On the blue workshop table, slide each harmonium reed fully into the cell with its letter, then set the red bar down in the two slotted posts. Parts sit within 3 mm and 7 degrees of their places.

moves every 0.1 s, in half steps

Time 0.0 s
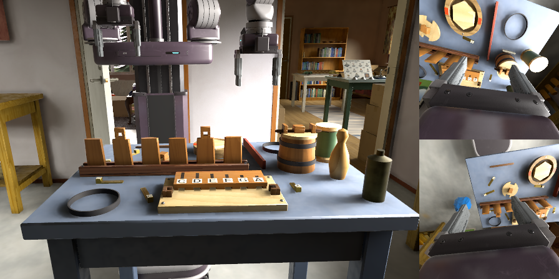C516 R438500469500600501600500509094e419389508 L536520455500600501600500509094e520407494

R498498501500500500460 L498498501
R500506503500492500460
R501516504500482500460
R502534503500462500471
R505554504500440500500
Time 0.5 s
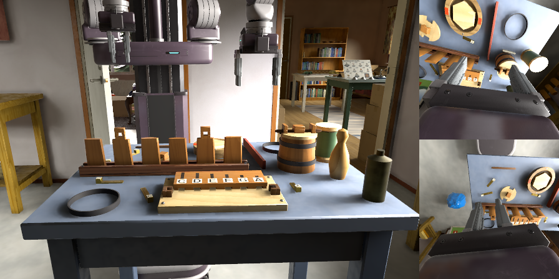C516 R439506469499600501595500531028e421391505 L536520455500600501600500509094e520407494

R508570507499424498500
R509578506497414500500
R509580506497408500500
R510582507499406498500
R508584507500408500500
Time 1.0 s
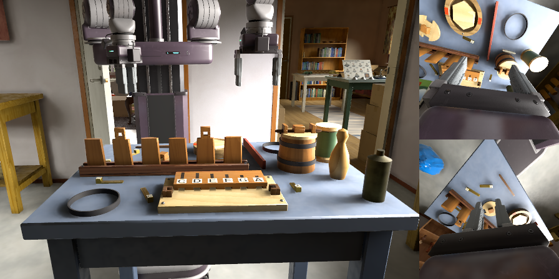C516 R442528470499600501540499592028e430403492 L537520455500600501600500509094e520407494

R509584506497408500500
R510582507497406500500
R510582507499406498500
R509582506499410498500
R509576506499414498500
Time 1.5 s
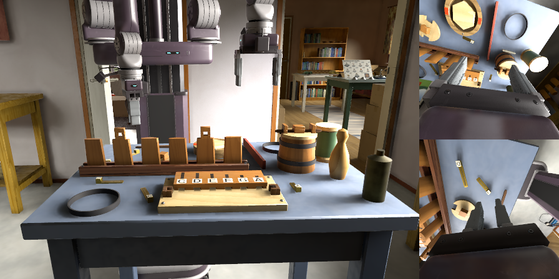C516 R445552472499600501455499589028e440423480 L537520455500600501600500509094e520407494

R508566507499424498500
R505550504499442498500
R502532503497462500500
R501514502497480500500
R500504503500492500500
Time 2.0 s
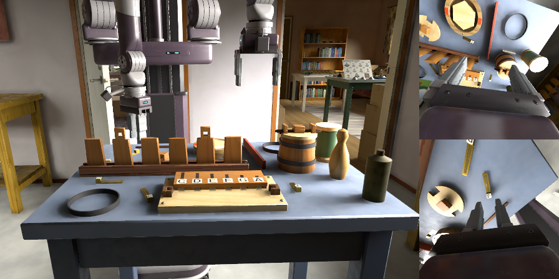C516 R446562472500600500423500563028e441436481 L537520455500600501600500509094e520407494

hold
hold
hold
hold
R498498501
hold
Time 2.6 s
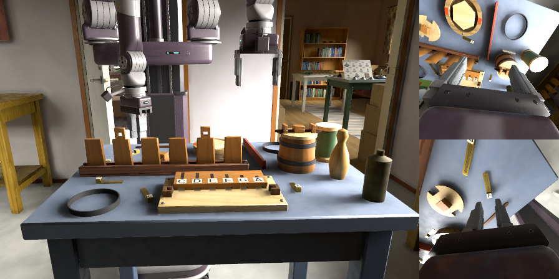C516 R446562472500600500423500563028e442436480 L537520455500600501600500509094e520407494

R497506502
R497518502
R496532505
R496544505
R497540502499502498500
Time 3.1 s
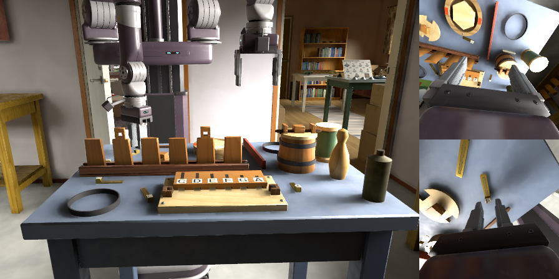C516 R446571473500600501423499563028e442443480 L537520455500600501600500509094e520407494

R498526501
R498512501
hold
hold
R498498501500500500471
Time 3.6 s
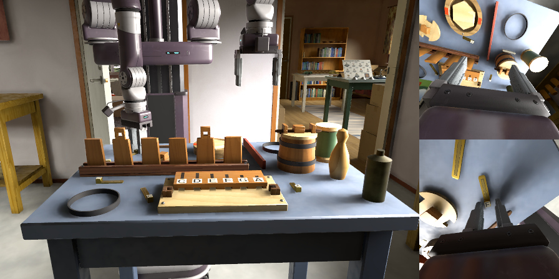C516 R446573473500600500423500564028e441447480 L537520455500600501600500509094e520407494

hold
hold
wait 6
R497498502
hold
hold
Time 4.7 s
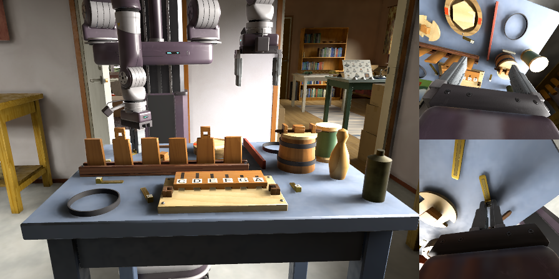C516 R446573473500600500423500564011e441447480 L537520455500600501600500509094e520407494

R498496501 L497498502500500500460
R498488501 L484504502500506500460
R495478504 L467510500500512500460
R482466506 L439520496499520498465
R463456508 L414530493499528498500
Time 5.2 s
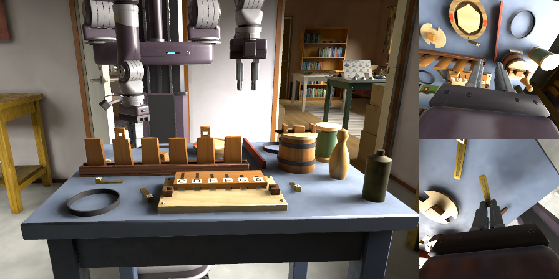C516 R443567473500600500423500564011e440442481 L527524454500600501600500497029e516408492

R437456510 L397536493500536500500
R415460514 L386540492498540501500
R402466517 L383542491498540501500
R393468518500500503500 L383542491498542501500
R391470518 L384542490498542501500
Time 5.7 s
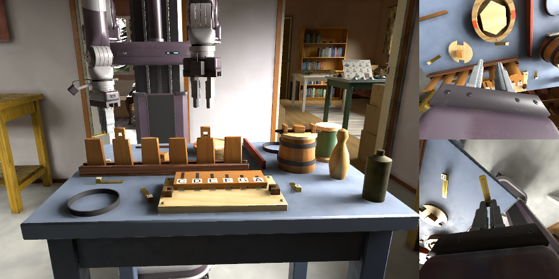C516 R419557478501600500423501564011e419431485 L496536452501600501592499460029e499415484

R391470518 L384544493500542503500
R396472519 L384542493500540503500
R402472517 L384542490498540501500
R418476515 L384542490498542501500
R440482510 L384542493500542503500
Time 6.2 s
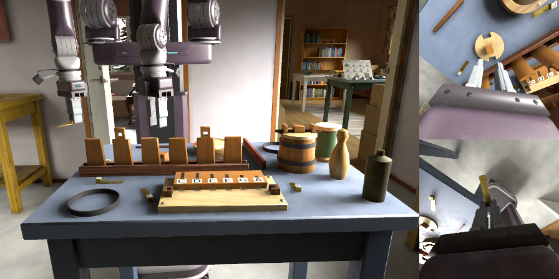C516 R394550483501600500423501564011e396424490 L465549450502600501569499428029e477427480

R464490505 L386542492500542503500
R482494503 L387542491498542504500
L390542491498540504500
L397538493500536503500
L415530494498530501500
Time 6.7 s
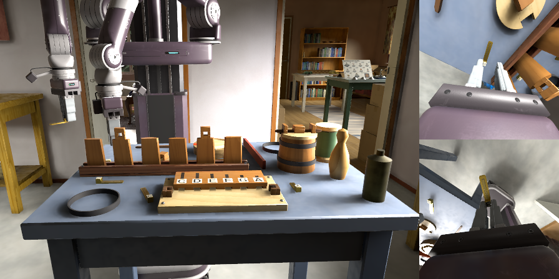C516 R390550483500600500423500564011e392423491 L435560448501600501539500408029e458444481

L436522496497522502500
L463512498498514504500
L484504499500508503500
L494498499
hold
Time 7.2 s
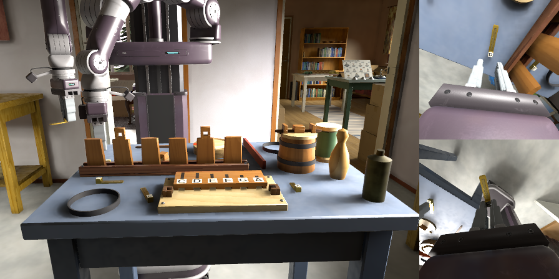C516 R390550483500600500423500564011e392423491 L428563447500600500529500404029e453451482

hold
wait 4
R504498502 L502498503
hold
R504498502
hold
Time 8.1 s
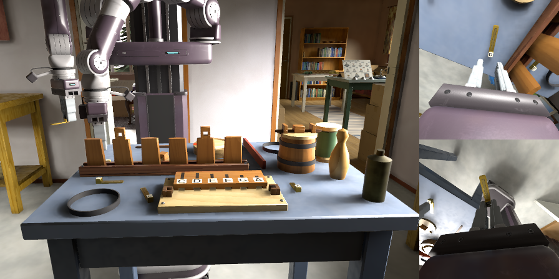C516 R390550483500600500423500564011e393423491 L428563447500600500530500404029e453450482

hold
L504510502
L507524502
L507538502
L506546501
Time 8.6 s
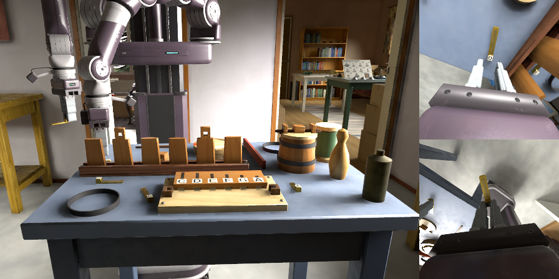C516 R390550483500600500423500564011e393423491 L429568447500600500530500404029e453455482

L504536502
L502520503
L502508503
hold
hold
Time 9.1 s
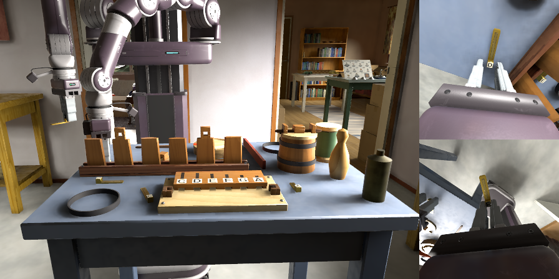C516 R390550483500600500423500564011e393423491 L429574447500600500530500404029e453460481

L501498502500500500471
hold
hold
hold
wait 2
R495488504498504501500 L501488502
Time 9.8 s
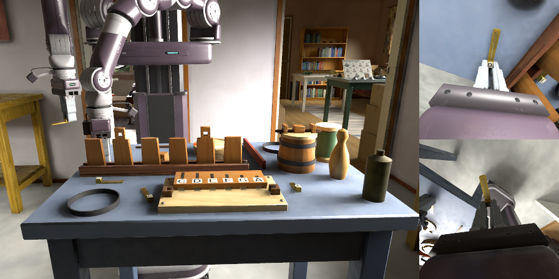C516 R390549483500600500423500564011e393423491 L429574447500600500530500404011e453460481

R488478507498508501500 L503474500
R477466513500514500500 L504454499500496500500
R468456514500518500500 L509434496500488500500
R470456513501516502500 L515418486500476500500
R476464511501514502500 L524408479502466499500
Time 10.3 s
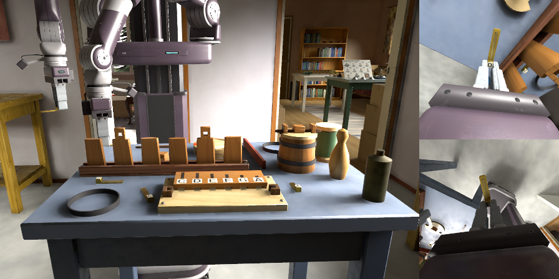C516 R383539486500600500433500574011e388414494 L431557445500600499542500409011e456448481

R486476508501510502500 L533406470502452499500
R494488505 L538410464500442500500
R498494501500502500500 L544426456500430500500
L548444448502420499500
L552466446502418499500
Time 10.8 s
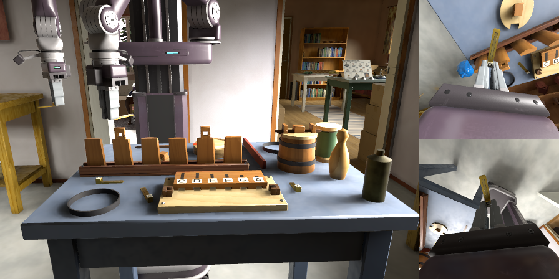C516 R381537486500600500436500577011e386411494 L442538432500600500588500452011e465434479

L551482448500420500500
L541490458498432501500
L530494470498450501500
L519496483500470500500
L510496493500486500500
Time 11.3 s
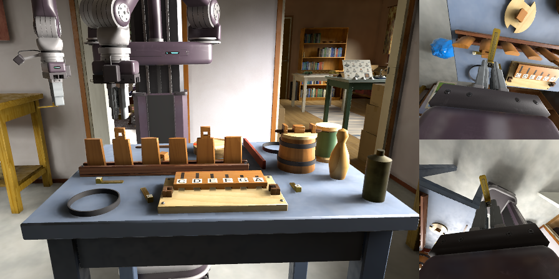C516 R381537486500600500436500577011e386411495 L451536423500600501600500499011e471437475

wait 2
L502498503
hold
B500501500
B501509499
R502498503 B502523498
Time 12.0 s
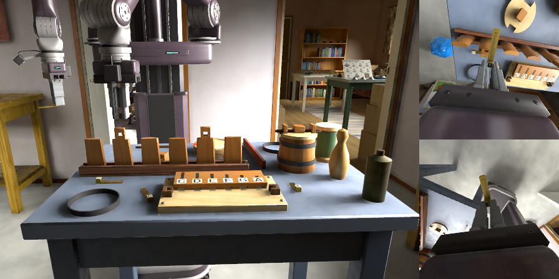C516 R382537486500600500436500577011e387411495 L451536423500600500600500500011e473437475

B503537497
B504548497
B504553497
B504550497
B503542497
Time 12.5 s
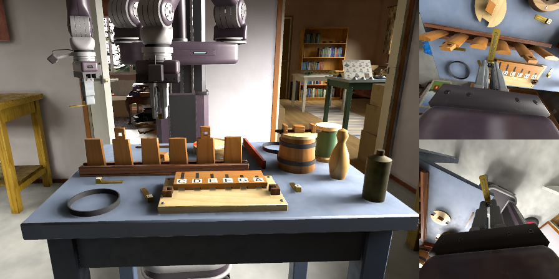C516 R408537487499600500437499577011e412410496 L477536423499600500600501499011e497437474

B502529497
B502514499
B506503501
B516500502
B529502503
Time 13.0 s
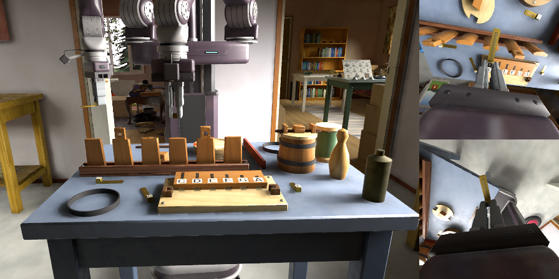C516 R415537485500600500437500578011e420411492 L483536421500600500600500499011e505437471

B540505504
B549507505
B554507506
B554507506
B551506506
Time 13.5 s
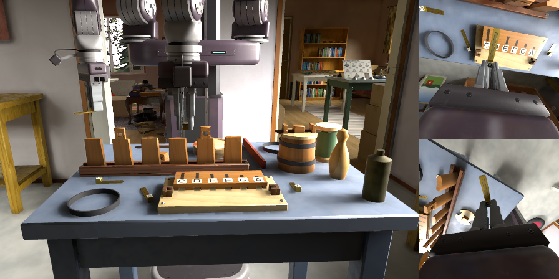C516 R423537456500600500435500576011e426411465 L492537393500600501600500501011e512437445

B545505505
B536504504
B525503503
B512501501
hold
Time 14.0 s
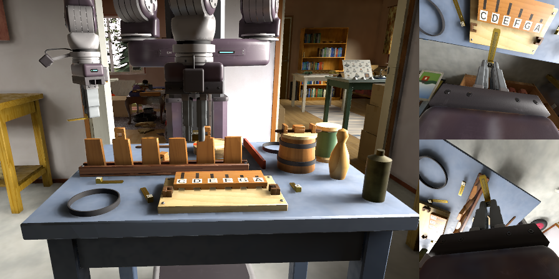C516 R427537438500600500434499575011e431410448 L497537376500600501600500502011e517436429

hold
hold
hold
hold
hold
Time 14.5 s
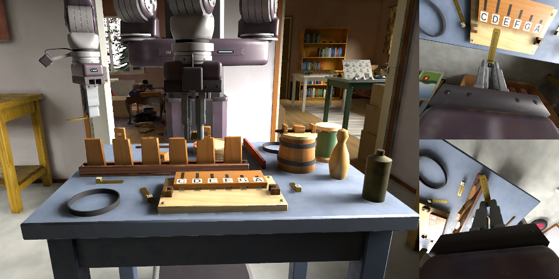C516 R427537439500600500434500575011e431411447 L497536376500600500600500502011e517437429

hold
hold
hold
L503510500
L503526500
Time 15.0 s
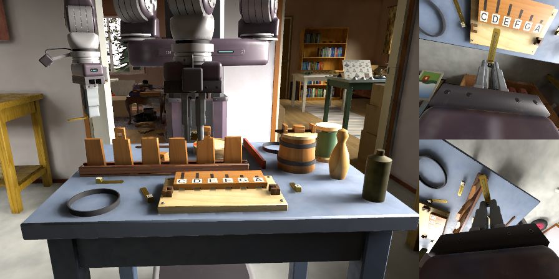C516 R427537439500600500434500575011e431411447 L497537376500600500600500502011e517438428

L502548499
L502566496
L503578498
L503580498
L503566498
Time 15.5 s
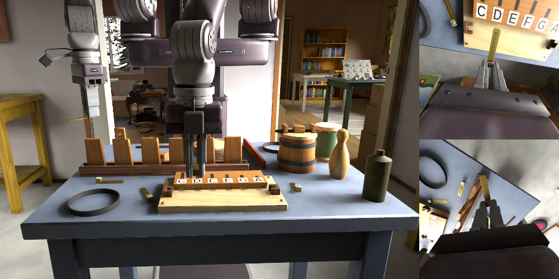C516 R427537439500600500434500575011e431411447 L497556375500600501600500502011e516454425

L503550500
L501528502
L501512502
L501502502
hold
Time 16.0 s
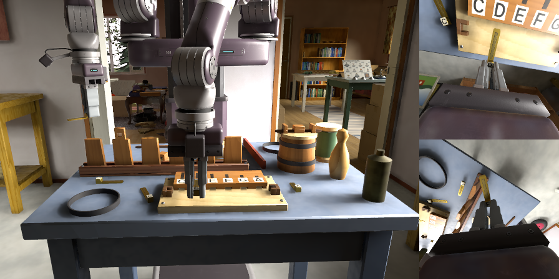C516 R427537439500600500434500575011e431411447 L497564375500600500600500502011e516461425

hold
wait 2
L502506503
L502516503500498500500
L502524506
L501526512498500501500
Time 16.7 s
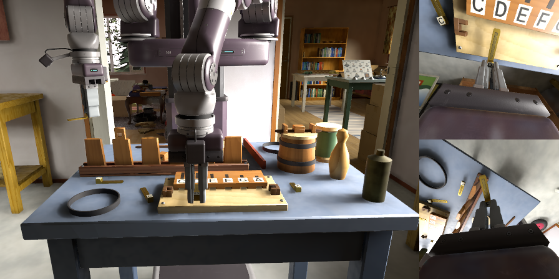C516 R427537439500600500434500575011e431411447 L498567375500600501600500503011e516464425

L501518517
L501508524
L500500533
L500500543
L500500553
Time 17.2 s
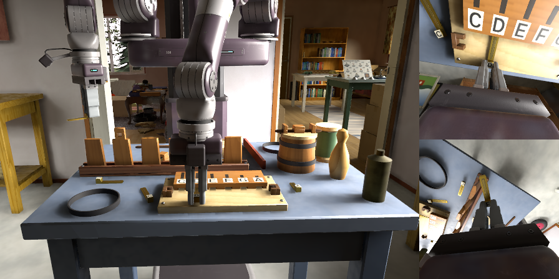C516 R427537438500600500434500575011e431411447 L497570381499600498600501502011e515460426

L502502559
L501502557
L500502553
L500502540
L502502529
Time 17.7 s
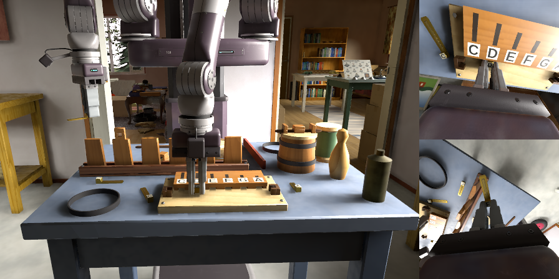C516 R427537439500600500434500575011e431411447 L497570391500600498600500502011e513454429

hold
hold
hold
L502500509504500499511
L504500502
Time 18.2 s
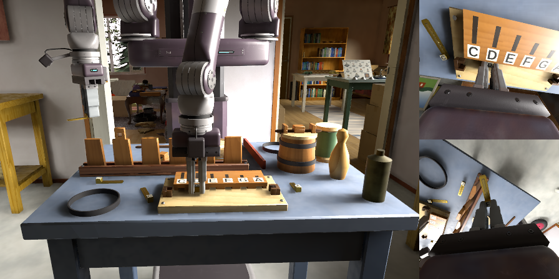C516 R427537439500600500434500575011e431411447 L497570392500600499600500502017e512454429

hold
L502496499
L502488499
L502476499
L501454502500498500500
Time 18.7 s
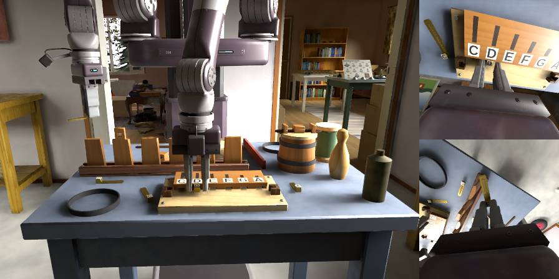C516 R427537439500600500434500575011e431411447 L497568392500600500600500502022e513453429

L497436502
L481436505500492500500
L461444505500482500497
L431462505503470500500
L409484506501460502500
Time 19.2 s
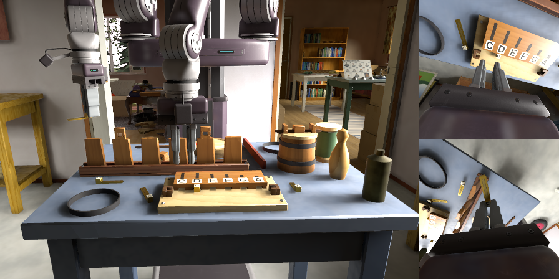C516 R427537439500600500434500575011e431411447 L488553392500600500599500517019e509442432

L410512508500460500500
L424530505501466502500
L452540504500478503500
L477542503498490501500
L491530502498496501500
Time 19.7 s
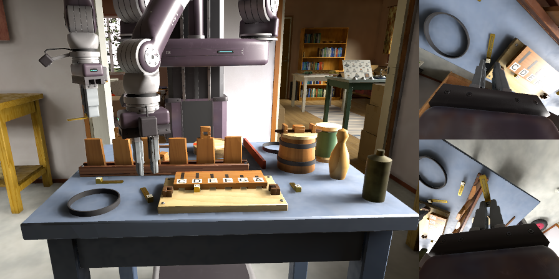C516 R427537439500600500434500575011e431411447 L471561393501600500591499542019e499455435

L498516501
L501506502
hold
hold
hold
hold
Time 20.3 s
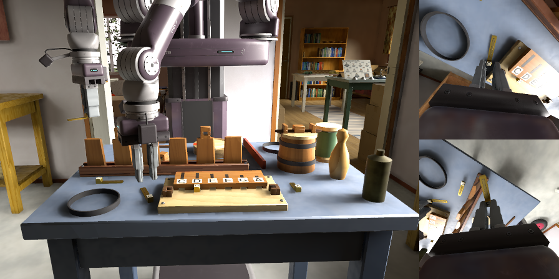C516 R427537439500600500434500575011e431411447 L470563393500600500591500542019e499457435

L502510503
L502524503
L504538502
L504546502
L502536503
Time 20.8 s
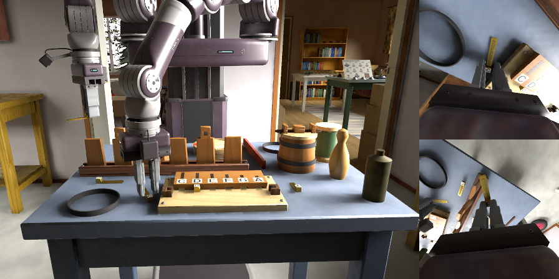C516 R427537439500600500434500575011e431411447 L471572393500600500591500542019e499465434

L502522503
L501508502
hold
hold
L501498502500500500481
hold
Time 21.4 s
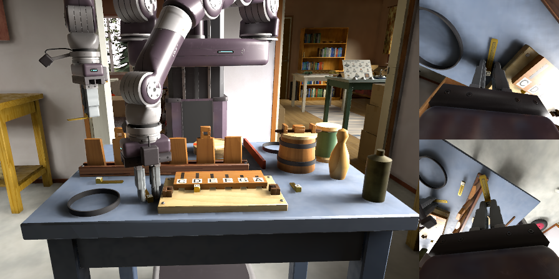C516 R427537439500600500434500575011e431411447 L471574393500600500591500542011e499468434

hold
hold
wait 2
L501488502
L502474503
L506456501500502500500
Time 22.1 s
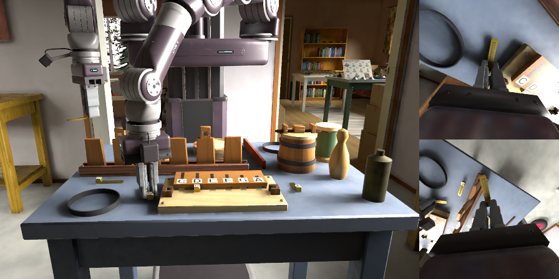C516 R427537439500600500434500575011e431411447 L471572393500600500591500542011e499465434

L511442494500508500500
L528442481500518500500
L549456465500528500500
L565478453502538499500
L570496449502544499500
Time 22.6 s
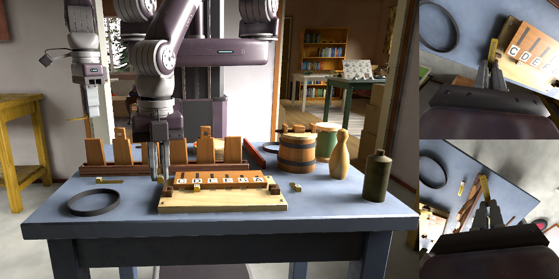C516 R427537439500600500434500575011e431411447 L481560386500600501598500522011e505455430

L557508459499536498500
L536516475497522500500
L517512489497510500500
L506506498
hold
